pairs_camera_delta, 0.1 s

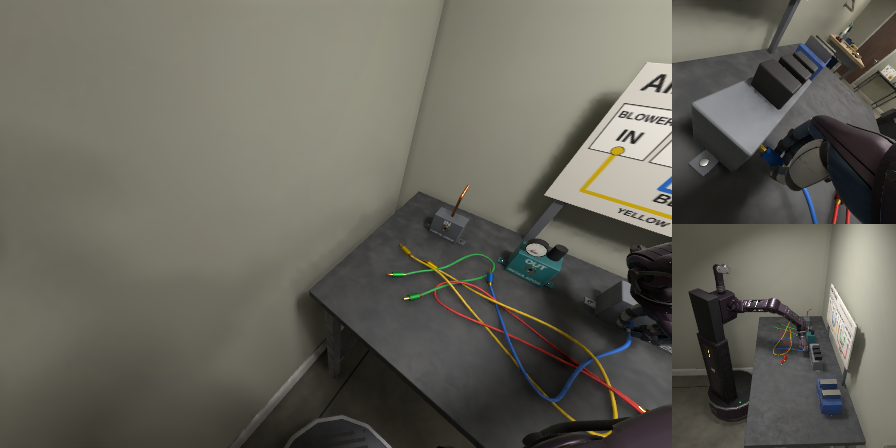R 626 221 477, -3 64 77, 79 49 -38, 9, tips 13 28 104, 20 52 106, 5 48 105, -9 36 47, -18 35 43. Base. Head -7 43. Camera 538, 0 -73 -69

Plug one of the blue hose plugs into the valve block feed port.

position x=+5 y=-5 z=+5 rotation rx=+0.2 ry=-0.1 rz=-0.2 grip=-9 thumb thumb_x=+2 thumb_y=+21 thumb_z=-8 index index_x=-2 index_y=-12 index_z=-4 middle middle_x=+0 middle_y=-8 middle_z=-4 ring ring_x=+0 ring_y=-1 ring_z=+0 little little_x=+0 little_y=+0 little_z=+0 | base forward=+0 left=+0 turn_left=+0.0
